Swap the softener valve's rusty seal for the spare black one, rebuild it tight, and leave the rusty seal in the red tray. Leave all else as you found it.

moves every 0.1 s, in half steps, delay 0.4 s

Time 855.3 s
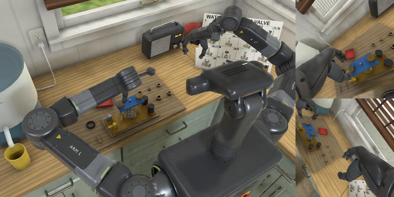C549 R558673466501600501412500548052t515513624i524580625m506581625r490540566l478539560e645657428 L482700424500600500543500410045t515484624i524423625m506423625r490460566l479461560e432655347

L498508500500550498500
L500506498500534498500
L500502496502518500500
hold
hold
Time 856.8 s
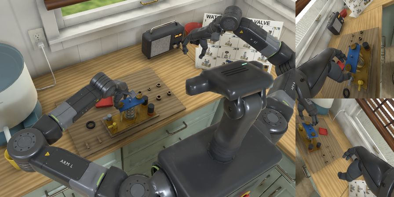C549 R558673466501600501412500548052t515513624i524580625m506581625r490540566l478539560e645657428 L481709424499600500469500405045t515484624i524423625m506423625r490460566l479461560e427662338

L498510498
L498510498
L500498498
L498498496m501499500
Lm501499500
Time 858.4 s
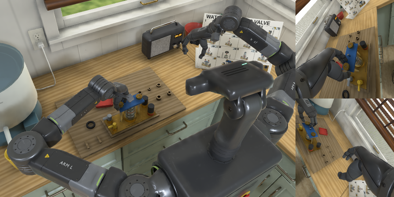C549 R558673466501600501412500548052t515513624i524580625m506581625r490540566l478539560e645657428 L481711424500600501462501407026t515474624i524433625m507433625r490460566l479461560e427663337

Lt503473490m500512495r500500497
L500498498502496500500t502473490i498514496m500514495r500500497l501500497
L500498498500482500500r500500497
L500498498500466500500r500500497l501500498
L500498498500456500500t503473489r500500497l500500498
L500498498500452500500
L500498498500454500500i498512496r500499497l500499498
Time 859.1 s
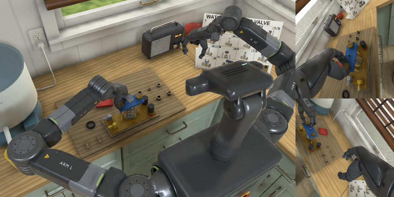C549 R558673466501600501412500548052t515513624i524580625m506581625r490540566l478539560e645657428 L481711424500600501464501407019t516471624i524437625m507436625r490460562l479461556e427663337

L498498498500454500500
L500498498500454500500
L500498498500458500500t504474490m499513494r499499499l500499499
L500498498500472500500
hold
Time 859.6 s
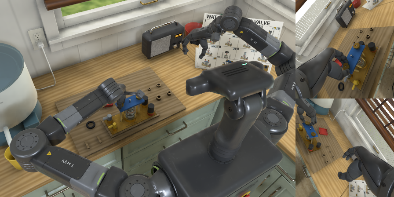C549 R558673466501600501412500548052t515513624i524580625m506581625r490540566l478539560e645657428 L482711424500600501503501400019t514470624i524437625m507436625r491460558l479460553e429663340

Lt505475491i498511496m499512495r500499499l500499499
hold
L498498496500494500500r500499499
L500498498498458500500t504476491m500511495
L500498498496420500500t504477492r500499500
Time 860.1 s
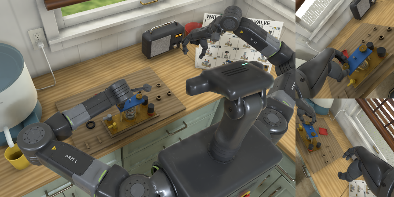C549 R558673466501600501412500548052t515513624i524580625m506581625r490540566l478539560e645657428 L482711424500600501528501404019t514471624i524437625m506436625r490459557l479459552e431663344

L500498498498400500500t503478493m500510496
L502498498498396500500i498510497e561476578
L502498498498396500500e569440576
Re502500500 L500498496498394502500t504478493e572420570
L500498496500396502500t504479493e576422560
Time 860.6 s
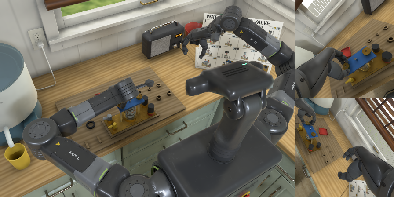C549 R558673466501600501412500548052t515513624i524580625m506581625r490540566l478539560e645657428 L481711424500600500561500421019t515471624i524437625m506436625r490457556l478458551e437664355

L500500496500396500500e578426549
L500498496498394500500e579434541
L500498496498394500500t503484495i498508497m499508497e571460534
L500498498500396500500t501495499i499503499m500503499e555492528
L500498496500412500500t499500500i500499500m500499500e539502521
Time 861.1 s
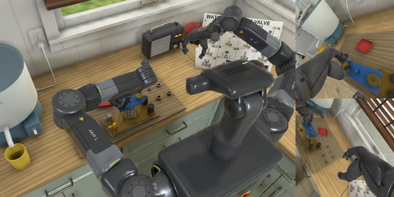C549 R558673466501600501412500548052t515513624i524580625m506581625r490540566l478539560e645657428 L482711424500600500600500502019t515470624i525437625m506435625r490457556l478458551e455646371

L500498496500484500500t499501500i500499500m501499500
L500498496500566498500t500502500i500498500m500498500
L500498496500608498500t500502500i500498500m500498500
L500496496502616500500t500505500i500495500m500495500r500501501l500501501
L498498496502616500500m500496500r500500503
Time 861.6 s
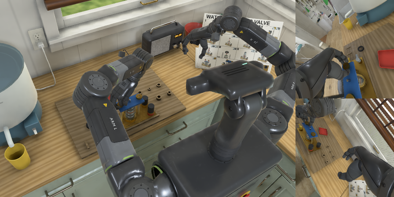C549 R558673466501600501412500548052t515513624i524580625m506581625r490540566l478539560e645657428 L481711424500600499564501576022t515472624i525435625m506434625r490457556l478458551e467640376

L498498498500614500500i499497500r500501504l500502505
L498498498500614500500r500503504
L500498496500614498500r500502506
L500498494500614498500l501501503
L500496496502612498500t500497500i500503500m500503500r500500505l501500504
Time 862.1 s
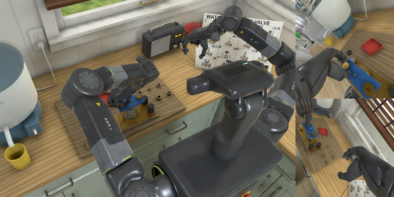C549 R558673465501600501412500548052t515513624i524580625m506581625r490540566l478539560e645657428 L482711424500600500600500491032t515477624i525429625m507429625r490458558l478459552e456631367

L498498496502610498500t500495500i500505500m500505500
L498498498500606500500l500500502e450510434
L498498498500592500500t500496500i500505500m500505500e474492453
L498498498500574498500t500496500i500501500m499500500
L498496498500560496500t500496500m500499500
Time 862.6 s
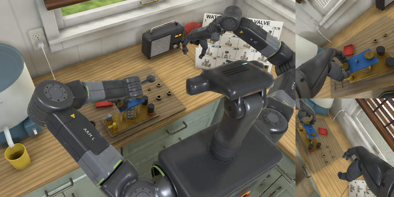C549 R558673466501600501412500548052t515513624i524580625m506581625r490540566l478539560e645657428 L482711424500600499544499410031t515476624i524431625m506430625r490460565l479461558e439631349

L498498498502552498500t501495499i499504499m500504499r500500499
L496498498502514500500t501487496i499508498m500509497r500500497l501500498
L498498498500470500500t501479493i498512497m500513495e494516502
L500498498500446500500r500500497l501499497e492532508
L498498498500434500500t501479493i498511497m499513495r500500497l501500497e492544514
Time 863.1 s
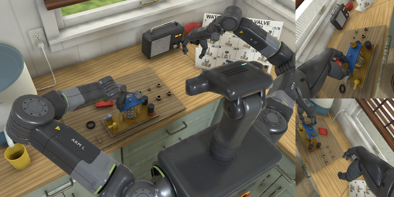C549 R558673466501600501412500548052t515513624i524580625m506581625r490540566l478539560e645657428 L482711423500600499474499404023t515471625i524434625m506432626r490460566l478461560e434631341

L496498498500414500500i499510497r500500497e509530534
L498498498500394500500r500500497l500500498
L498498498500384502500r500500497l500500498
L498498498500384502500
L498498498500384502500r500499497l500499498e575494582
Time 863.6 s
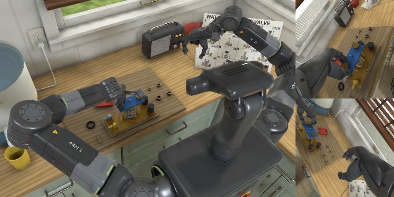C549 R558673466501600501412500548052t515513624i524580625m506581625r490540566l478539560e645657428 L482711424501600499516499401019t515470624i524436625m506435625r490460562l479461556e433638344

L498498496500386502500
L498496496500384502500
L498498496498382502500r499499499l500499499e566518556
L498498494498384500500e570504550
L500498494498384500500t501485495i498507498m500508497r500499499e563504540
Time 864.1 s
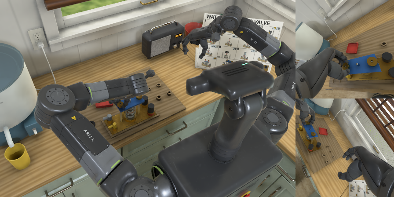C549 R558673466501600501412500548052t515513624i524580625m506581625r490540566l478539560e645657428 L482711424501600500589499454019t515470624i524437625m505435625r491460558l479460553e449638364

L500498494500386502500t500495499i499502500m500502500r501500500e555506532
L500498496500408502500t500501500i500499500m500499500l500501501e541508523
L502498496500488500500t500501500i500499500m500498500
L500498496500566498500t500502500i500498500m500498500
L500496496500608498500t500502500i500498500m500497500
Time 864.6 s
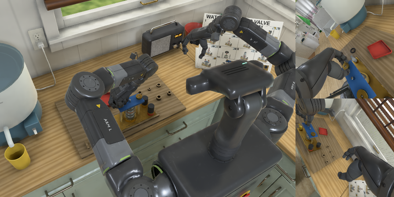C549 R558673466501600501412500548052t515513624i524580625m506581625r490540566l478539560e645657428 L481711424500600499584500555019t515470624i524437625m505435625r490459557l478459552e465641375

L500498496500616498500t500505500i500495500m500495500r499501502l501500501
L500498496502616500500i500495500m500497500r499501504l501501502
L498498498502616500500m501498500l501502503
L498498498500614500500i499499500r500500506l500501505
L498498496500614498500
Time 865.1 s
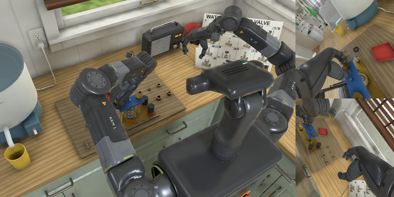C549 R558673465501600501412500548052t515513624i524580625m506581625r490540566l478539560e645657428 L482711424500600499595500532026t515473624i524433626m505432625r491459557l478460553e462634372

L500496496500616498500
L498496496502614498500t500496500i500505500m500504500r500500502l500500502
L498498496502610498500t500495500i500507500m500505500
L498500496500604498500t500495500m500505500e452510436
L498498498500588498500t500495500i500505500m500505500e474494455
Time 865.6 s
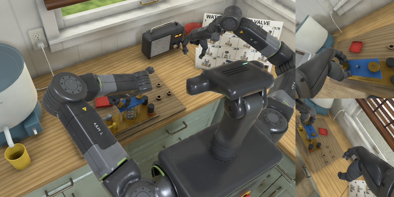C549 R558673466501600501412500548052t515513624i524580625m506581625r490540566l478539560e645657428 L482711424500600499567499426033t515477624i523429626m506429625r490460565l479461558e445630356

L498498498502570498500t500496500i500502499m500501500
L500498498502560498500t500494498i499506498m500503498l500500499
L498498498500550498500t501486496i499509497m500507497r500500498l501499498
L498498498500510498500t501478492i498512496m500512495r500500497l501499497e494510496
L498496498500468500500e502500504
